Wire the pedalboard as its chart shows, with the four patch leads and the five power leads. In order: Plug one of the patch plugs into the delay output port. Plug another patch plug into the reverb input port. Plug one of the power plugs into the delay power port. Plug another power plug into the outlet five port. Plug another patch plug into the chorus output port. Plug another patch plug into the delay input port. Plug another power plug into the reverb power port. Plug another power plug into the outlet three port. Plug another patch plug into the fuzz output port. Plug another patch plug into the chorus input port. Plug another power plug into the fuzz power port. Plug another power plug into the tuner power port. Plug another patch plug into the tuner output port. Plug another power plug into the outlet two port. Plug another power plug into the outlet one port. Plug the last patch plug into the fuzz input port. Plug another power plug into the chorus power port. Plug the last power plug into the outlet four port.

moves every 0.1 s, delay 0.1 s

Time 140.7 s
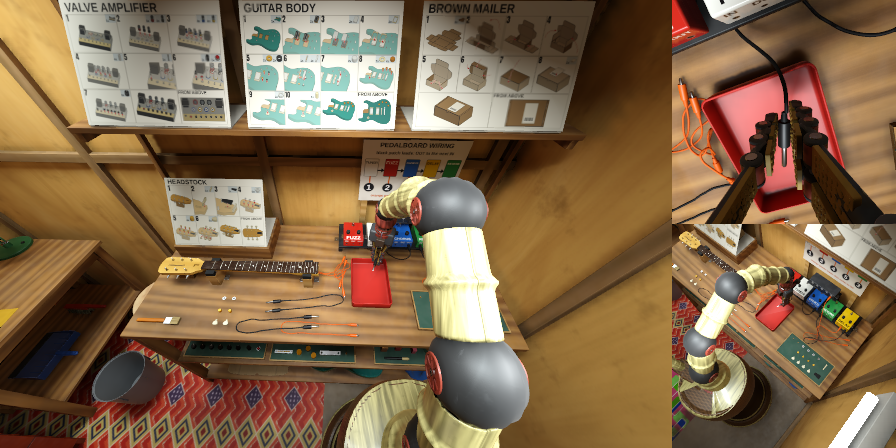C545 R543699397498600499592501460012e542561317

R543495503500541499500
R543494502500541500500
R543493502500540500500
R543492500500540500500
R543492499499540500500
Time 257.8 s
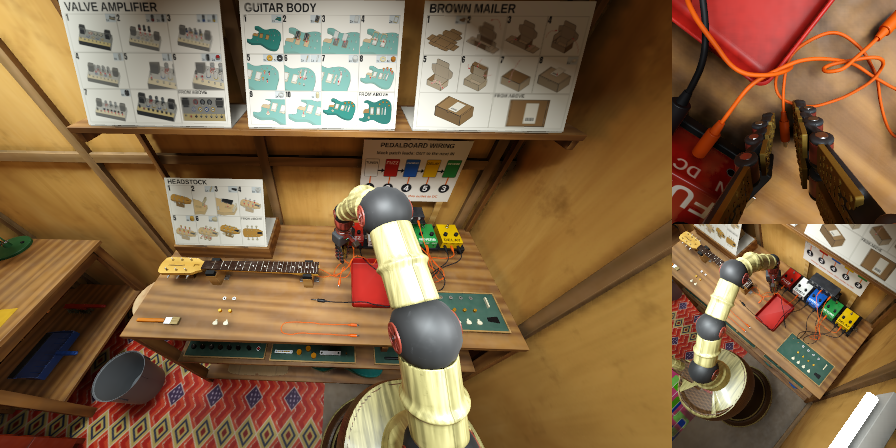C545 R505719414500600500422500437019e522579336

hold
hold
hold
hold
hold
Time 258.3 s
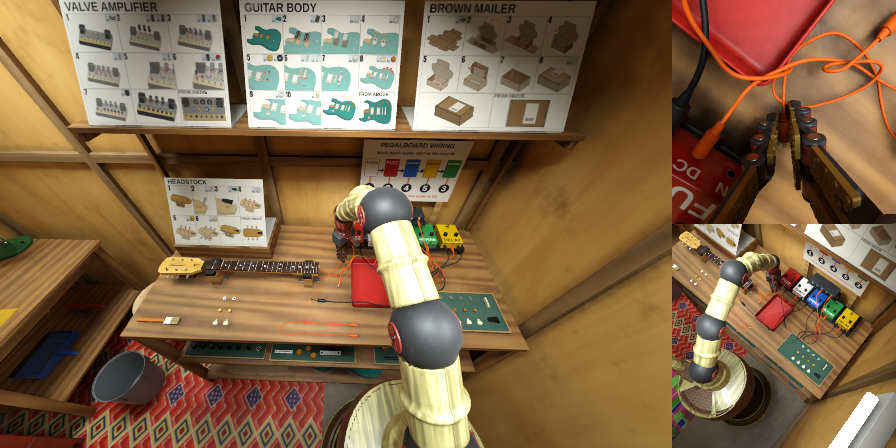C545 R505719414500600500422500437010e522579337

hold
R502483498
R502465498
R501450497500501500500
R502447495500503500500
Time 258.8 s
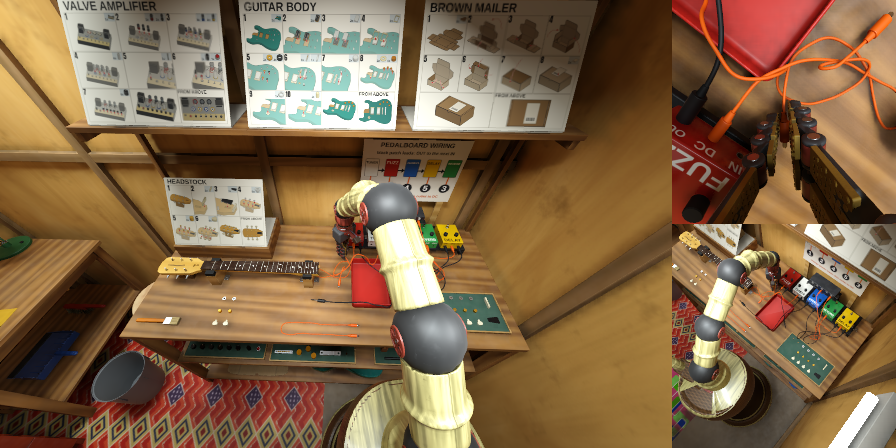C545 R506710413500600501422501437010e523574333

R507448494500507500500
R514451492499511500500
R526457489498513500500
R536463486499515500500
R543471484499517500500
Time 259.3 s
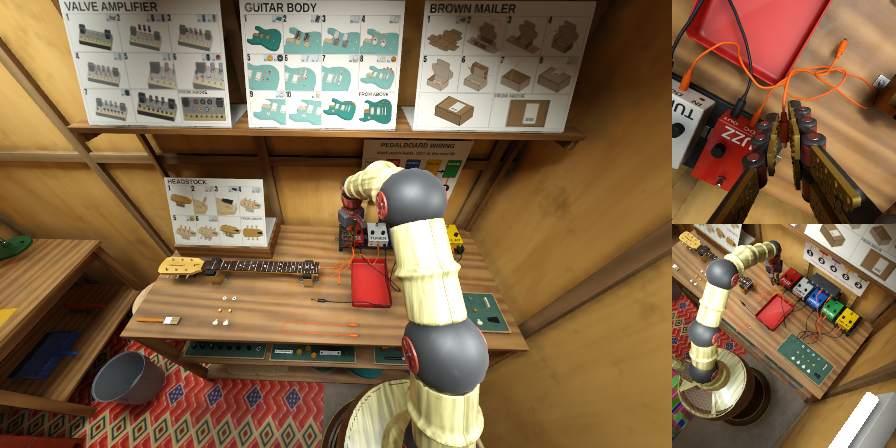C545 R513684410500600501413500452010e528560322

R546477484499518500500
R549483487499518500500
R551486492499518499500
R552490499499517499500
R552494506499515499500
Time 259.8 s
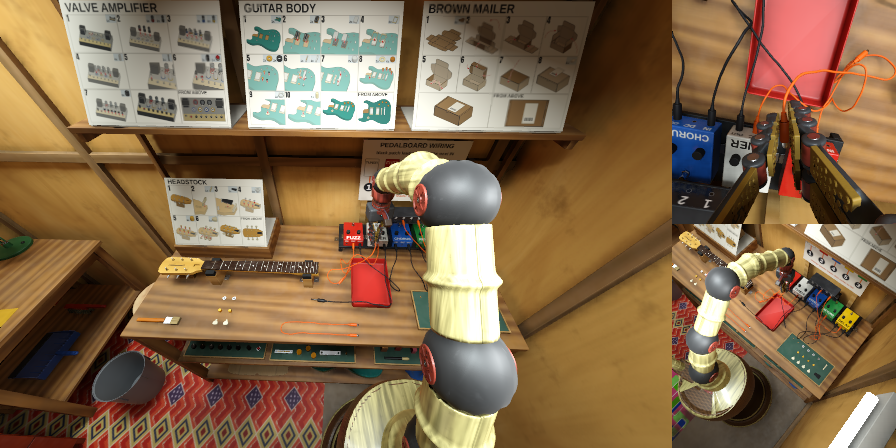C545 R539674404500600500401500483010e539551313

R550499514499513499500
R546503523500510499500
R538508531501506499500
R529510536501502500500
R517511534
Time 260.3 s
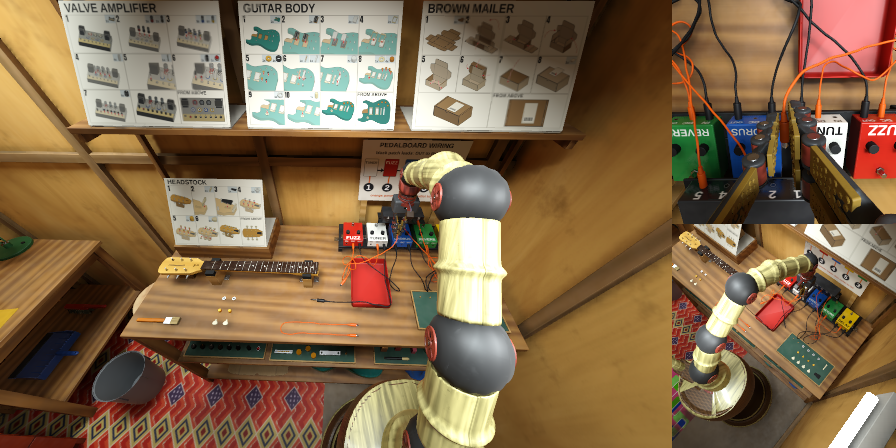C545 R562676415500600498400500502010e550558321

R508510528
R503506520
R500502512
R499501506
R500500504
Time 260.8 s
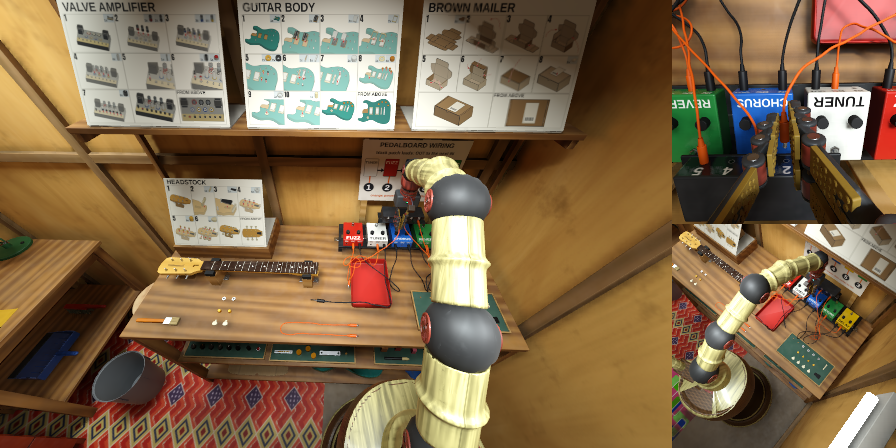C545 R567681427500600499400500501010e553569331

R500500502
hold
hold
hold
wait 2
R499498499
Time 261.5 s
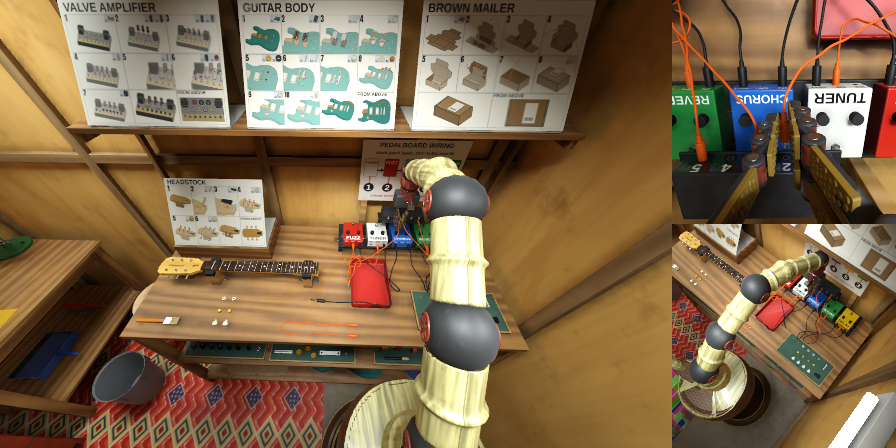C545 R567682429500600499400500501010e553570332

R498498499
hold
hold
hold
hold
R500503502500501500500
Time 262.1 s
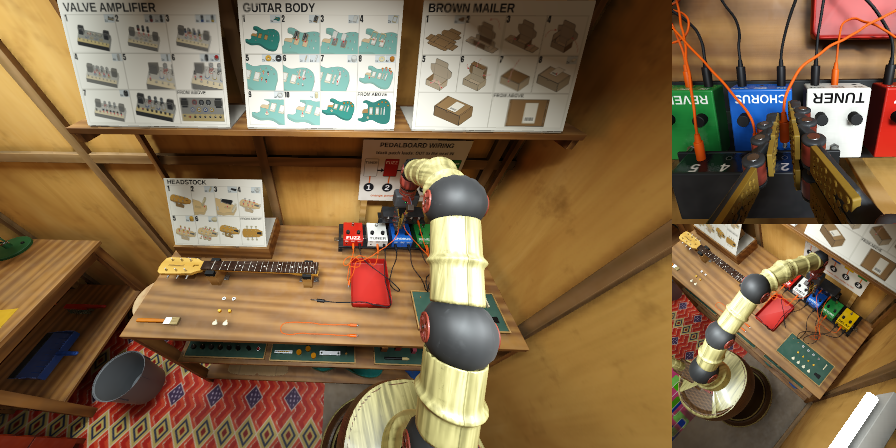C545 R566682429500600499400500501010e553570332

R500507507500503500500
R500507509
R500503508
R500498506
R500497504
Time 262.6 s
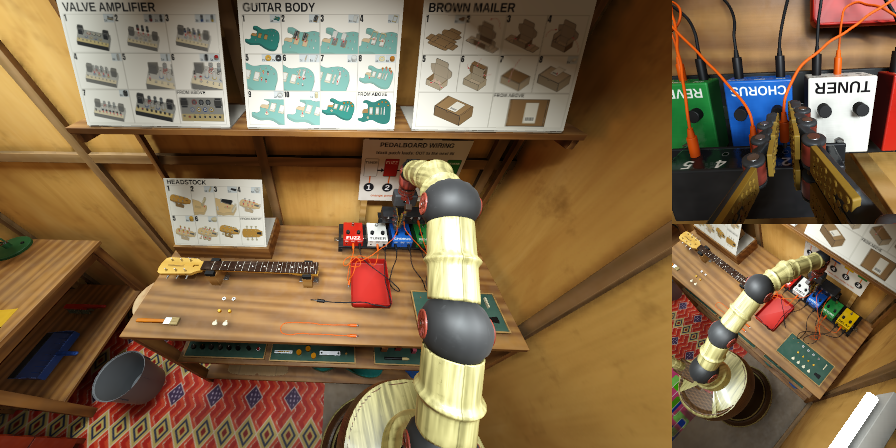C545 R566685433500600499400500504010e553574335

R499497504
R499499504
hold
hold
hold
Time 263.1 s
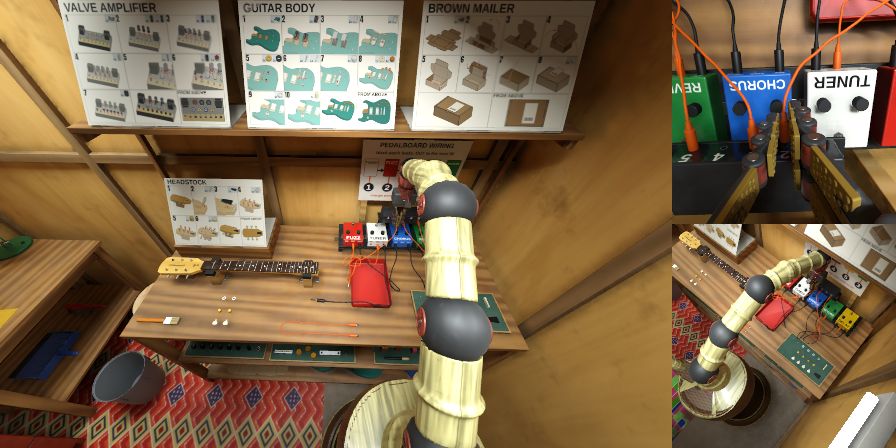C545 R566684435500600498400500504010e553577338

R500498503
R500498506
R500498509
R501498511
hold
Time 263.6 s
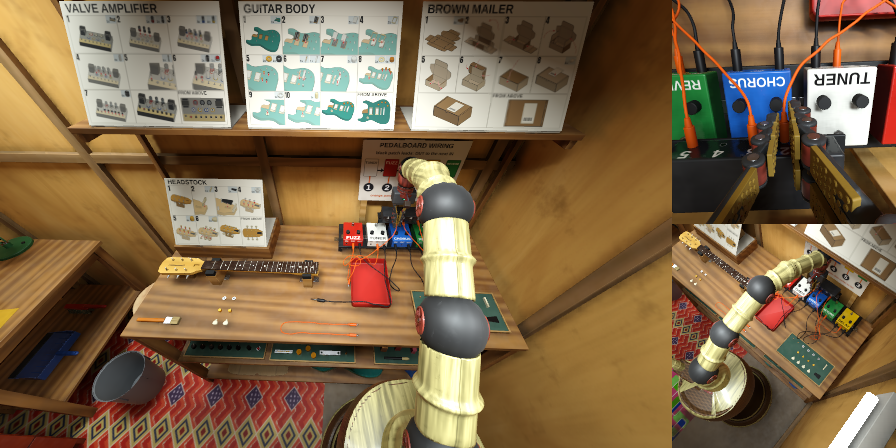C545 R566684437499600497400500504010e553579340

hold
R500498502503500499500
R500498498
R500498497
hold
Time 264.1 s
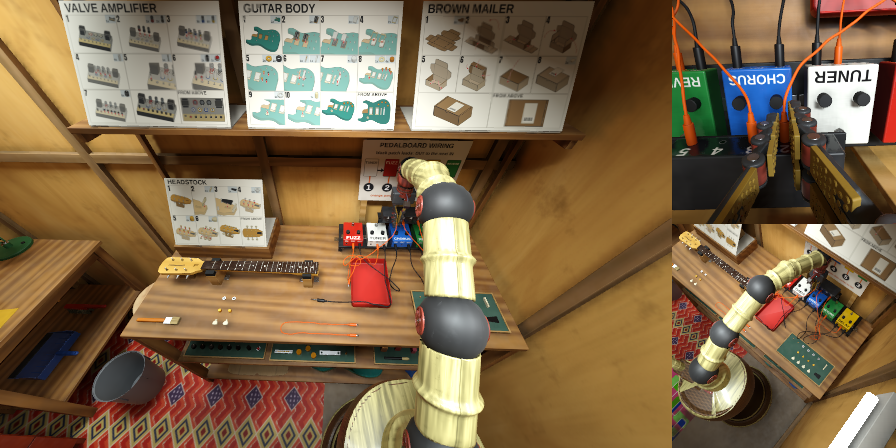C545 R566685437500600499400500504010e553578339

hold
R500497498500500500510
R500497498500500500508
hold
hold
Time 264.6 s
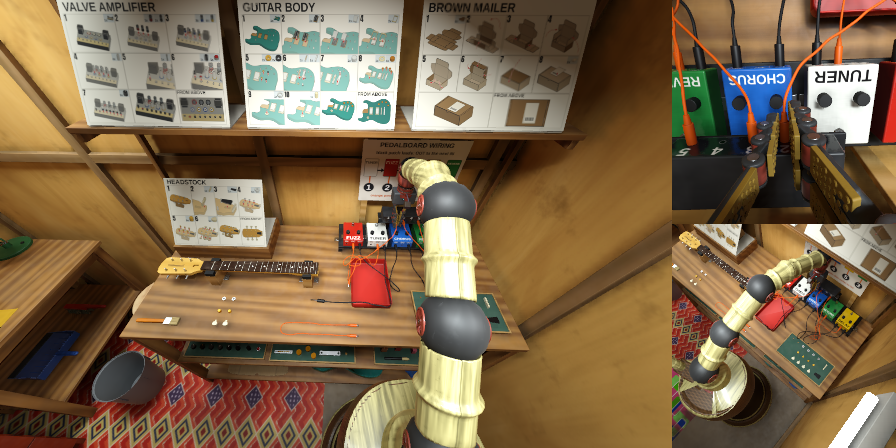C545 R566685436500600499400500504011e553577338

hold
hold
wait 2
R499483496
R497470491
R483470478
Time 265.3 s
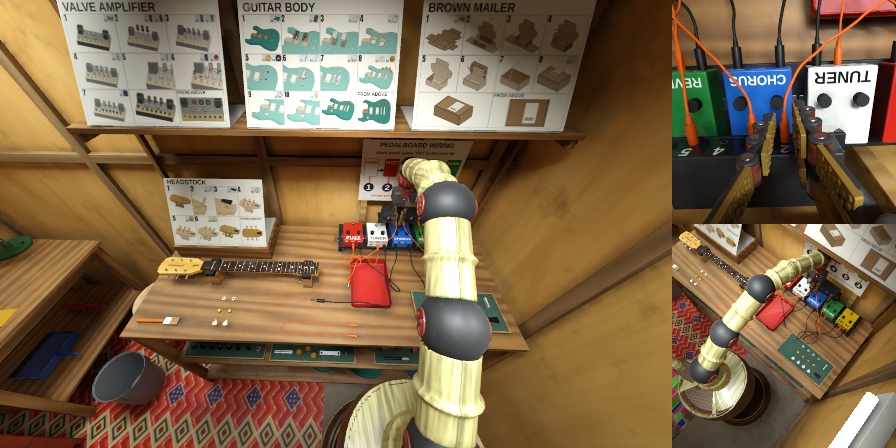C545 R566683435500600499400500504018e553576337

R468483464
R457493460
R453499461
R452504462
R454507462
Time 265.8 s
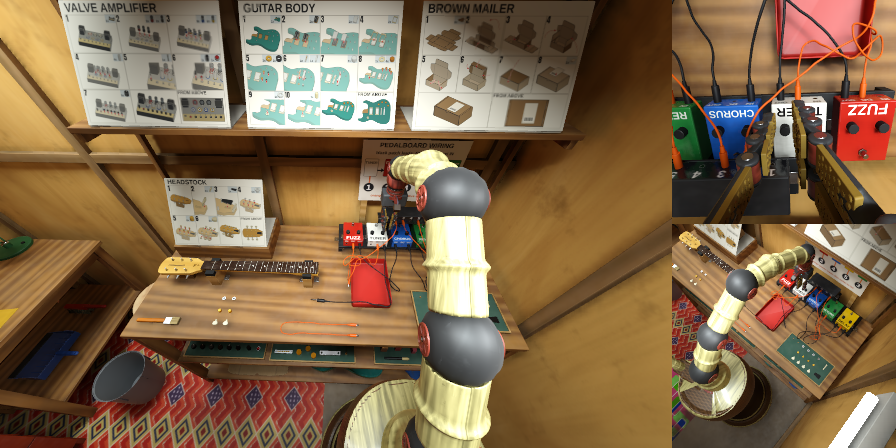C545 R549675420501600500400501504018e545560324

R455510462500501501500
R455514462
R457519463
R460523466
R467523472
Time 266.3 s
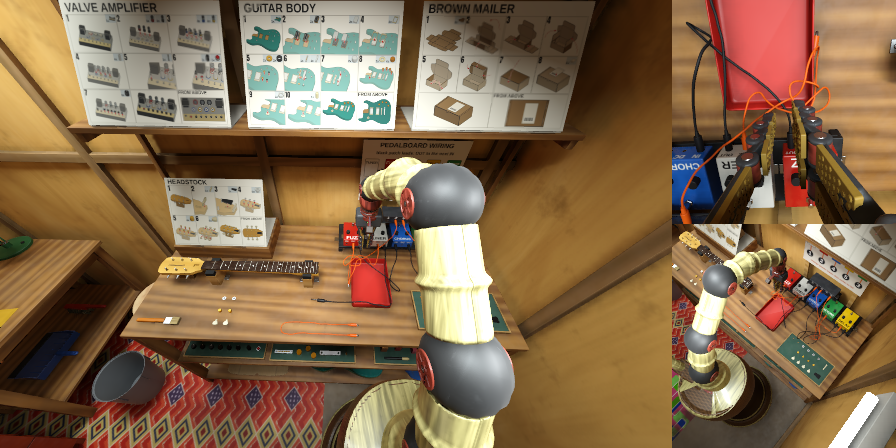C545 R524682400501600500400501505018e534552313

R475520478
R483515485500500501500
R489510490
R494506493
R497503495
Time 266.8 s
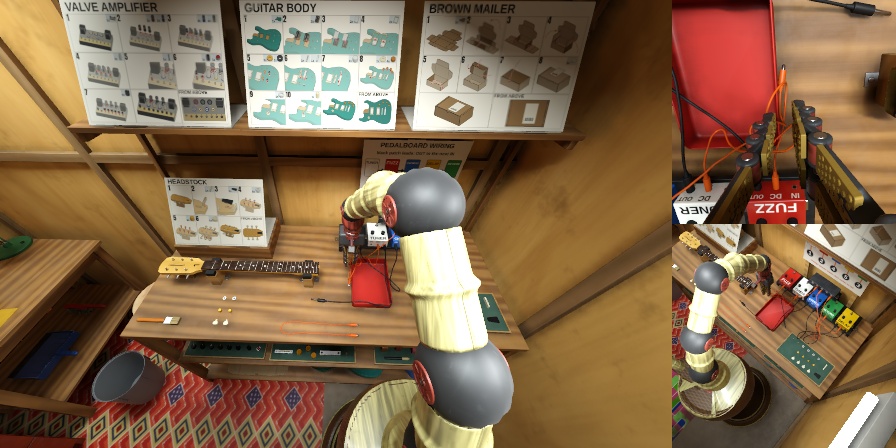C545 R511693389501600500400501505018e528553311

R498500497
hold
hold
hold
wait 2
R503498500
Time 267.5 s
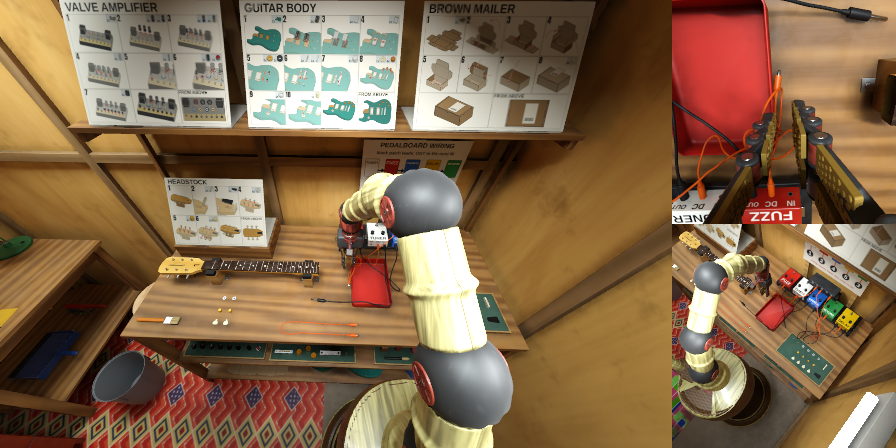C545 R509694388500600500400500505018e527553311

hold
hold
R501499499
hold
R500499498500496500500
R498499494500479500500
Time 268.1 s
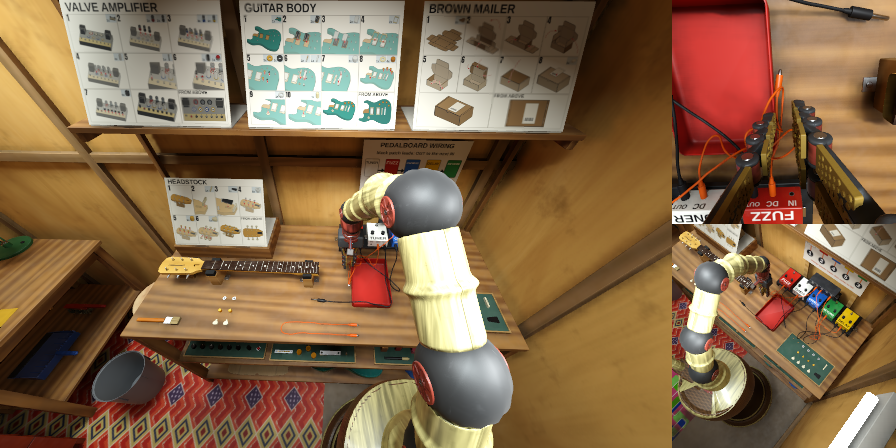C545 R510694388500600500400500504018e527553312

R496500490500462500500
R495500489500453500500
R496501490500452500500
R497501492500452500500
R497500492500451500500
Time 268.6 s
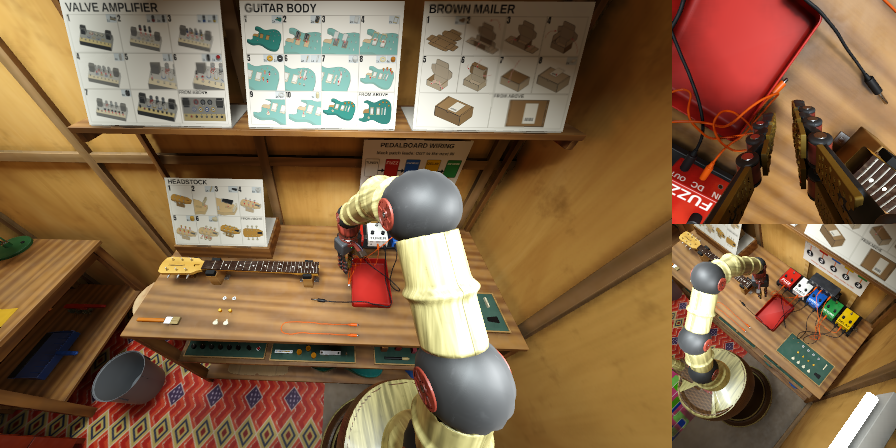C545 R507695384500600500425500434018e526552310

R497500492500451500500
R497500492500452500500
R497500493500452500500
R498500493500451500500
R498502493500451500500
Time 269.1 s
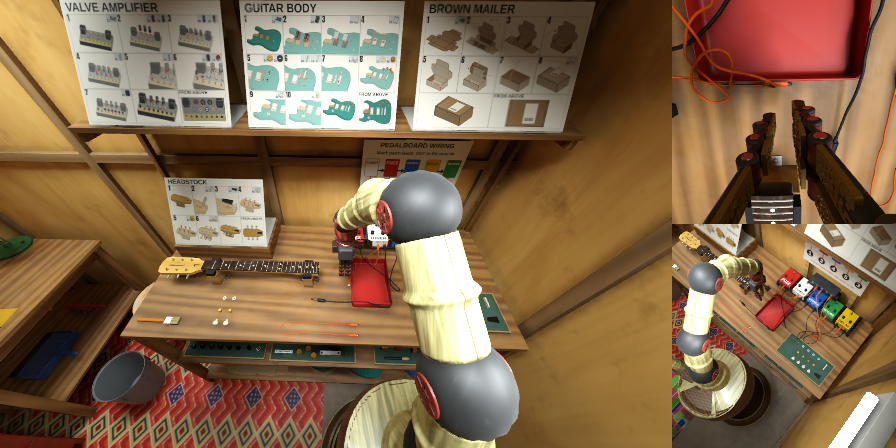C545 R505696381500600500498500400018e525552308

R498503493500452500500
R498504493500452500500
R498504494500452500500
R498506495500451500500
R498510496500454500500
